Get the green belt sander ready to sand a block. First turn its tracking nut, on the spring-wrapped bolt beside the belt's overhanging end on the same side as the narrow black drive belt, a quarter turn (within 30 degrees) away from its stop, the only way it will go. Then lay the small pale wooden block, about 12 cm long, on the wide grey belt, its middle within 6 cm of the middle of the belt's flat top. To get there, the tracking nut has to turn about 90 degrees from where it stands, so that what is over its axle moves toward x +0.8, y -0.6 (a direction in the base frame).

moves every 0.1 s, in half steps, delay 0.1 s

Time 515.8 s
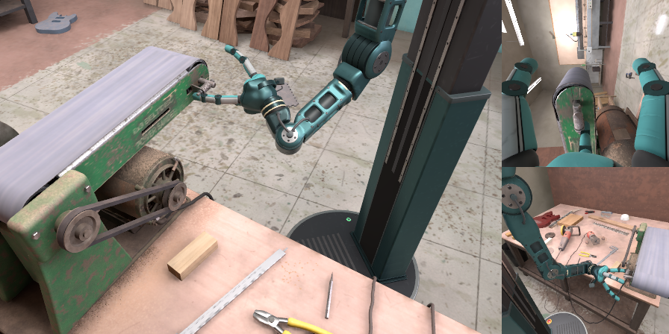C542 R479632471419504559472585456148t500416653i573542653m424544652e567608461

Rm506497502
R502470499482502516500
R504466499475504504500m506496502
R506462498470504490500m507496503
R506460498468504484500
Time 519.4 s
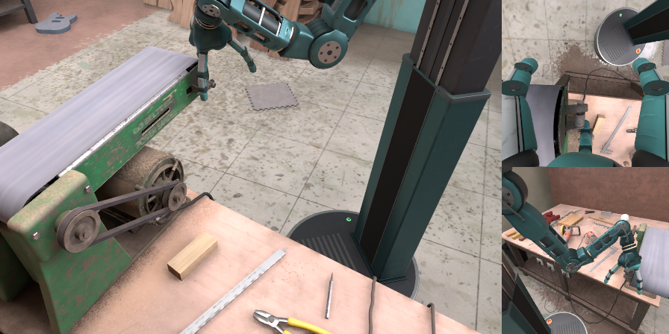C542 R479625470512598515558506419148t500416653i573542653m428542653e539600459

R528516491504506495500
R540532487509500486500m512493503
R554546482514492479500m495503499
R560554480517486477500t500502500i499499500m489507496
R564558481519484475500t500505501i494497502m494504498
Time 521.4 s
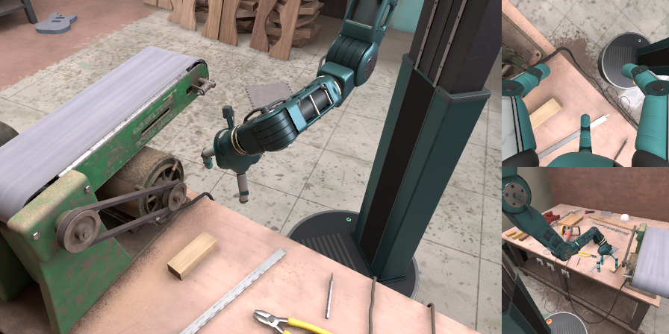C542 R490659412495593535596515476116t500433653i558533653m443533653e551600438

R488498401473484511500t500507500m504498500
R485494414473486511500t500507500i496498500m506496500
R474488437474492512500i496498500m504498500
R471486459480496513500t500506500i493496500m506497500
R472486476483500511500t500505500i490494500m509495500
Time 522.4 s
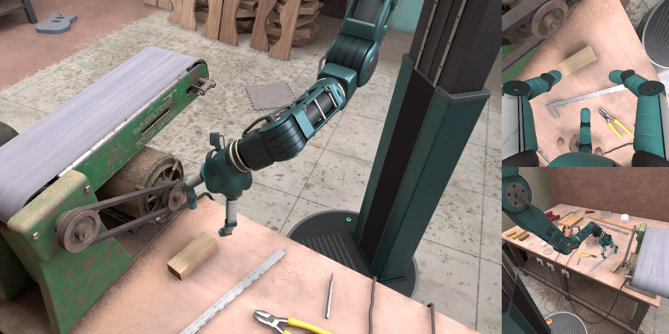C542 R480656383476597503595524483082t500451653i542524653m457525653e550597431

R500502500t500501500
R500510500t500497500e500510500
R500526500m498501500e500526500
R500542500e500540500
R500552500e500544500
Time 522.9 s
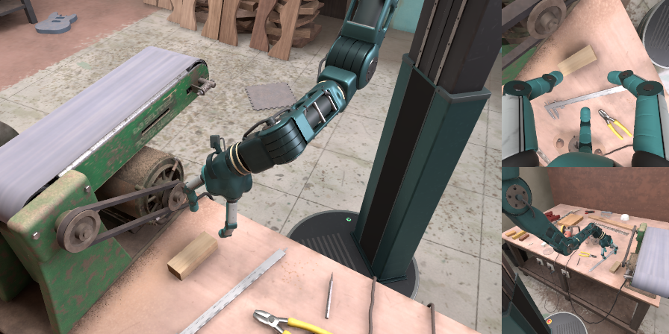C542 R481659383476597503595524483078t500453652i541523653m459524653e550599431

R498552501e499544498
R498546501e500542500
R500542500e500542500
R500540500e500542500
R500542500e500542500
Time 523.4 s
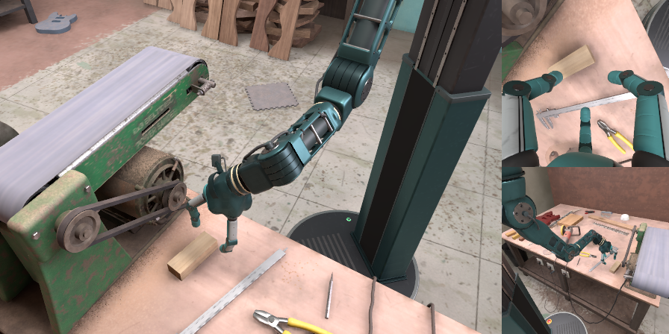C542 R480672383476597503595524483078t500453652i541524653m459524653e549611431

R500540500e500542500
R500534500e501544502
R500520500e501536502
hold
hold
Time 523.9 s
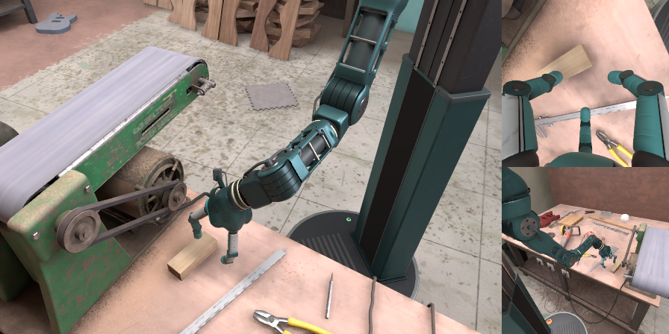C542 R480681383476597503595524483078t500453652i541524653m459524653e550622431

hold
hold
hold
R497512515497500500500t500501500i499499500m501499500
R494522532494500499500t500504499i494497499m506497499
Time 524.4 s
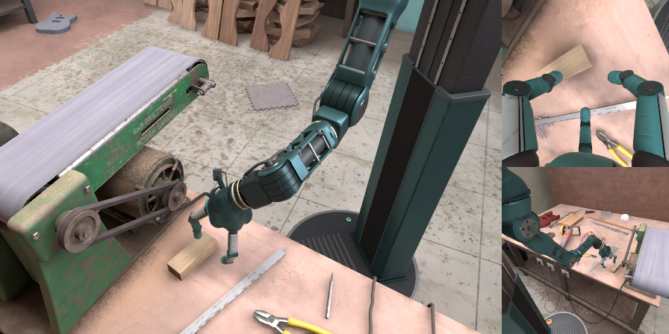C542 R480681383476597503595524483078t500453652i541524653m459524653e550622431

R494530548493500498500t500502500i498499500m502499500
R492534552492500496500t500502500i498499500m502499500
R485536549492500496500t500506500i493496499m507496499
R479536539492500496500t500501500i499499500m501499500
R474526509t500505500i493496499m506496499
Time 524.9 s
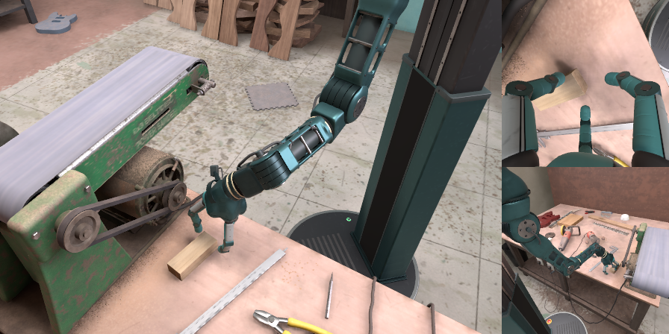C542 R477690395478598496596520481065t500458652i535520652m465520652e551626441

R472516483t500499501i502501501m498501501
R473506471
R479506473t500498500
R484504479i502501500m498501500
R489502486
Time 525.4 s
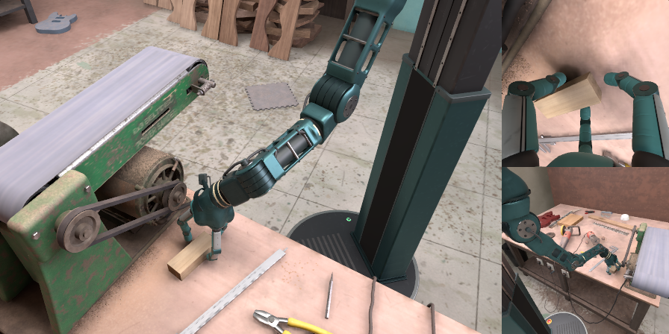C542 R471693391479598495596519481067t500458653i536521653m464521653e545622436

R494500492
hold
hold
Rt500503500i497498500m503499500
Rt500508500i492496500m507496500
Rt500512500i489494500m510494500
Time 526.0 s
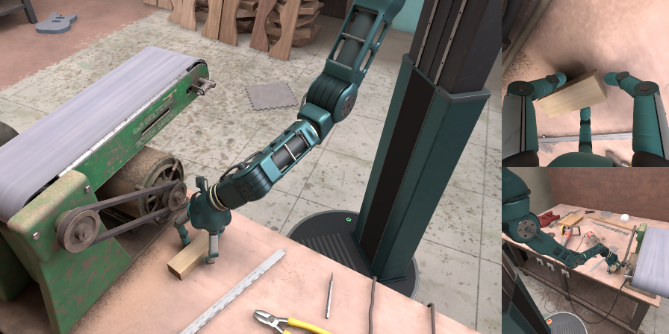C542 R470693389479598495596520481065t500459652i535520653m465520653e543620434

Rt500512500i489494500m511494500
Rt500512500i496497500m511494500
Rt500502499i496498498m504498498
Rt500506497i491495496m509495496
Rt500510495i485492494m514492493
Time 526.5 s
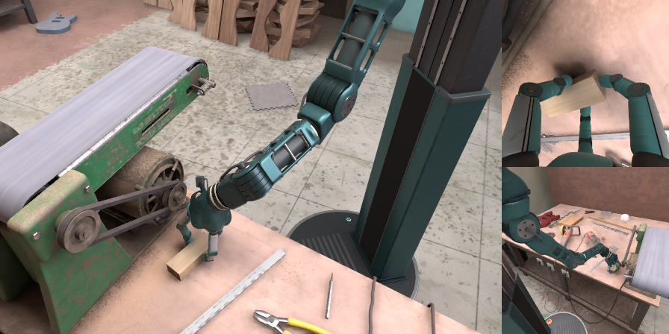C542 R470693389479598495596520481049t500467653i528516653m471517653e543620434

Rt500512496m515492494
Rt500511496i488493495
hold
Ri489494496
hold
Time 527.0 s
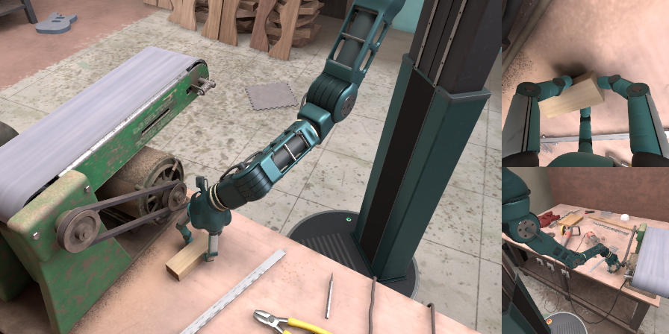C542 R470693389479598495596520481046t500468652i525515652m472516652e543620434

R500496500
R502486499
R506472498
R512454493
R518444491i490494496m513491494
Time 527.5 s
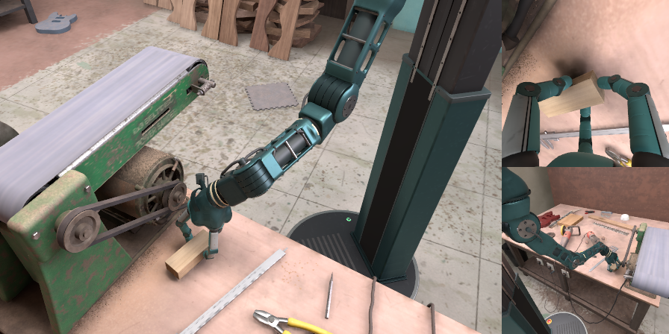C542 R471689389479598495596520481046t500468652i525515652m472516652e544621434

R520444490m513491494
R514452492m513490494
R509474496m513490495
Rm513490495
R500498500i491494497m513490495
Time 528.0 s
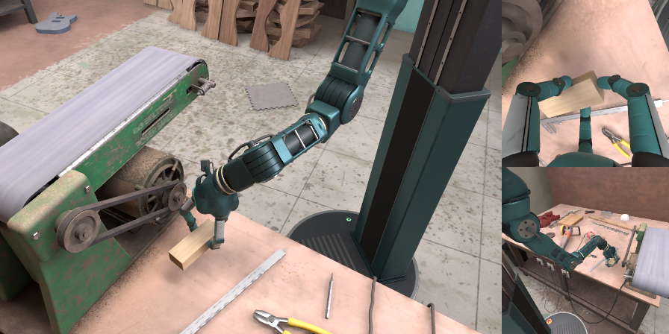C542 R474678387479598495596520481046t500468652i525515652m472516652e547623436

Rm512490495
R498496497499500498500m512490495
R493480475495498494500m512489495
R487458450493494490500m512489495
R477434434493494490500m512489495
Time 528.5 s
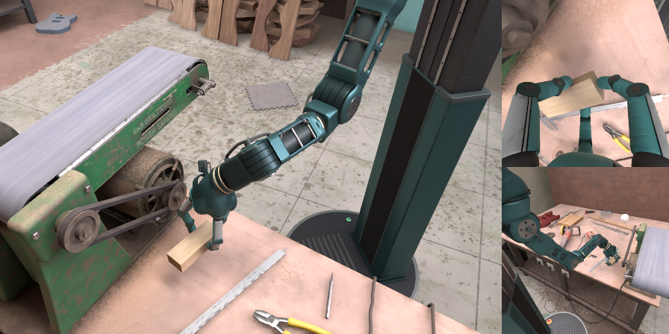C542 R473675384482598493597516482046t500468652i525515652m472516652e546622434

R471420436493494490500m512489495
R466406445492494493500m512489495
R463402458493496498500m512489495
R461396469494498502500t500511496m512489495
R462394476495498504500i491494497m512488495
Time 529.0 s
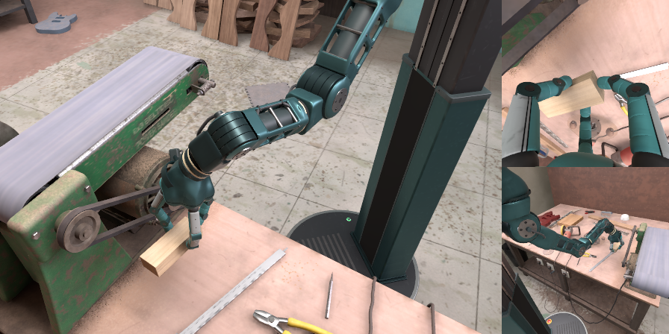C542 R465653369488598486598510486046t500468652i525515652m472516652e535610423

R463394481494498505500i491494497m512488495
R462394486494500505500i491494497m512488495
R460394500496502505500i492495497m512488495
R457396516499506506500i492495497m512488495
R453404534501510504500t500512496i492495497m512488494
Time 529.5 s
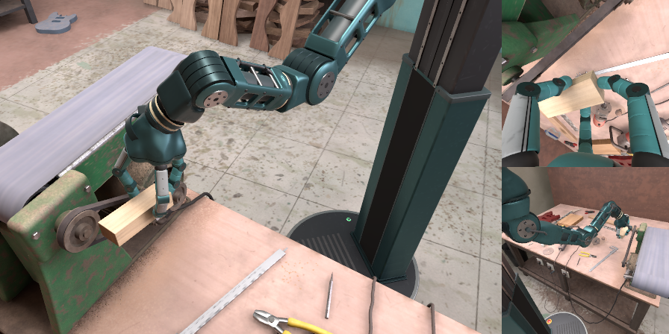C542 R455625366484597483598514485046t500468652i525515652m472516652e526598417

R449412549502516503500i492495497m512488494
R447428566504522502500i492495497m512488494
R448440577506526501500t500511496i492495497m512488494
R451456590507528500500m512488494
R453464596508530501500m512487494
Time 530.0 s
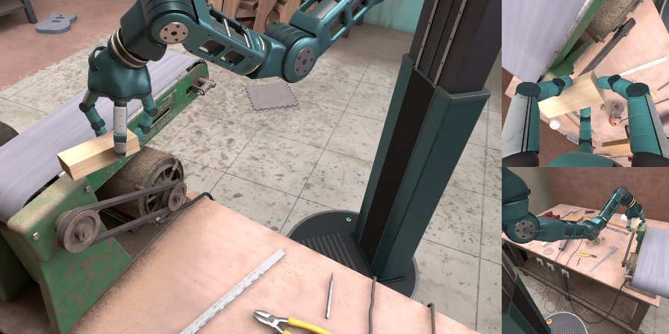C542 R441605382479597489593516468046t500468652i525515652m472516652e515586418

R459474602510532500500i493495497m512487494
R463478604509534498500i493495497m512487494
R467482605509536498500i493495497m512487494
R472486605509536498500m512487494
R477496595509532498500m512487494
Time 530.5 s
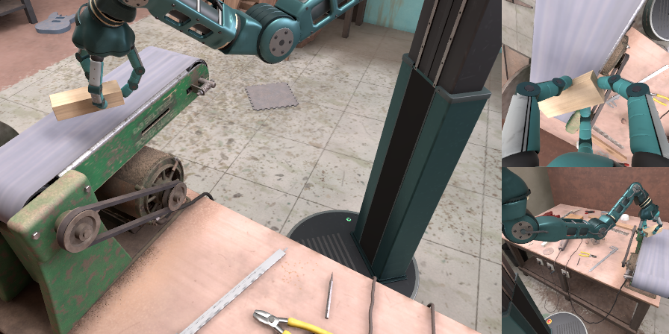C542 R431599410480598504580519443046t500468652i525515652m472516652e507580426

R483510581507526500500i493495498m512487495
R494534548504516499500i493495498m512487495
R498550517i493495498m511487495
R502548499t499512496i493495498m512487494
R502536496i494495498m512486494
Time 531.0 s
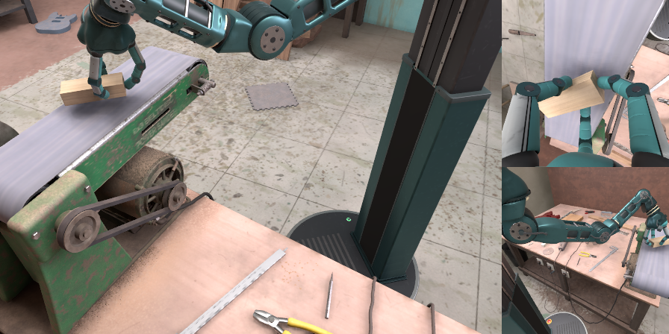C542 R428606424482598510570520431046t500468652i525515652m472516652e504581432

R502522499m512486494
R500512500m512487494
Rm511486494
R500500500t499511497m511487495
Rm511487495
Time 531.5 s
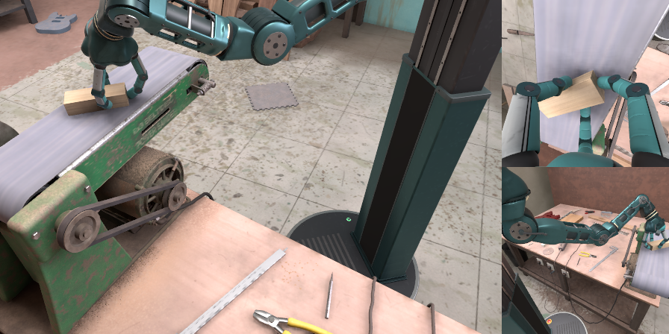C542 R428611424482598510570520431046t500468652i525515652m472516652e505584432

Rt499511496m511487494
Rt500509497i496497498m510491496
Rt500503499i498499500m503496499
Rt500499500i501500500m499500500
Rt500499500i501501500m499501500
Rt500498500i502501500m499501500
Rt500498500i502501500m498501500
Rt500495500i506504500m495503500
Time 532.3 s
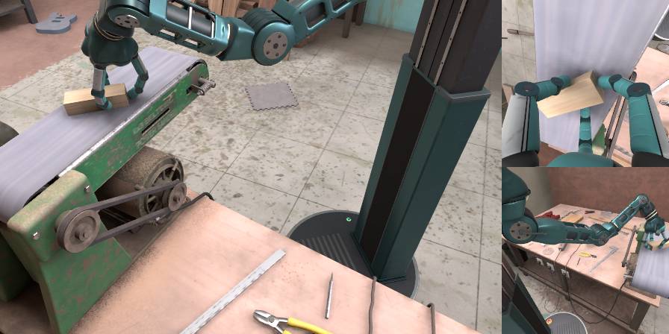C542 R428611424482598510570520431051t500465652i527516652m470517652e505585432

Rt500489500i511507500m490506500
Rt500491500m492504500
Ri507504500
hold
hold
R500498500t500498500i504502500m498501500
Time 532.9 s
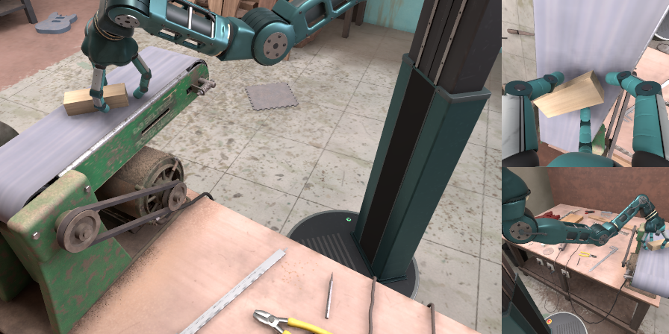C542 R428611424482598510570521431073t500455652i538522652m461522652e505585432

R500484500t500497500i506503500m497502500
R500464500i504502500m498501500
R500442500t500495500i504502500m496503500
R502430499t500497500i501501500m497502500
R500426500t500494500i504503500m494503500
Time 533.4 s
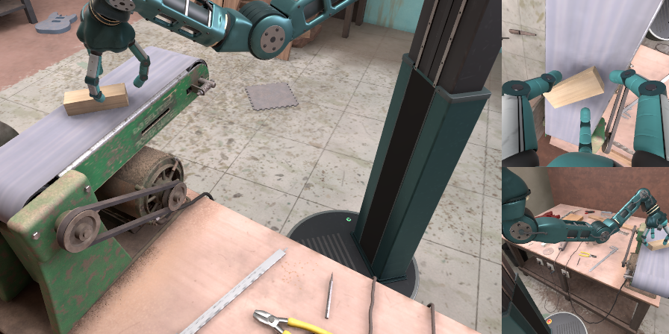C542 R428602424481598510570521431082t500450652i543525652m458524652e504581432

R500430500t500498500i502501500m498501500
R500440500t500493500i506504500m494504500
R500452500
R500472500
R500490500
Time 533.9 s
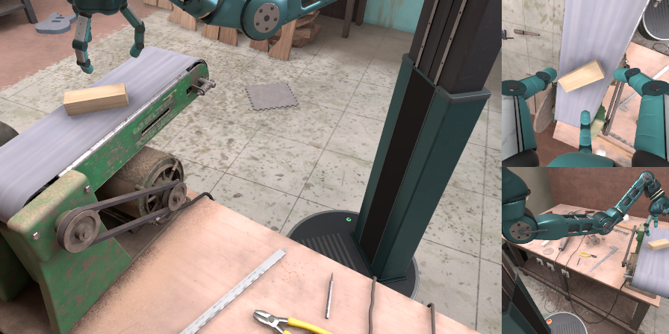C542 R428586424481598511570521431097t500443652i549528652m451528652e501570430

hold
hold
hold
hold
hold
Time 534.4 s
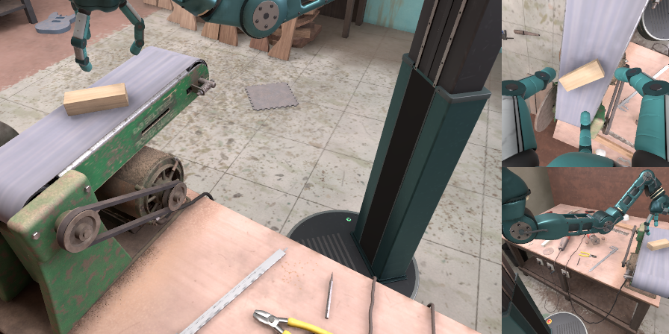C542 R428586424482598511570521431099t500442652i550529652m450529652e500569430

hold
hold
hold
hold
hold
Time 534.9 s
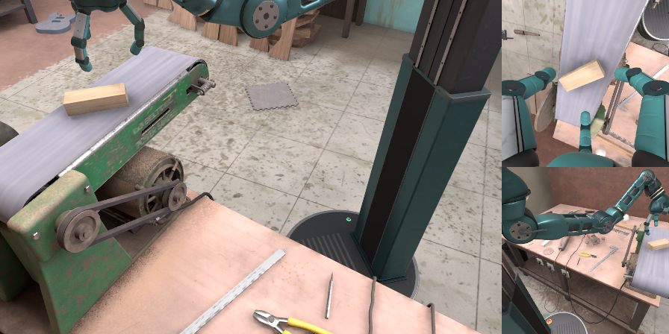C542 R428586424482598511570521431099t500442652i550529652m450529652e500569430

done
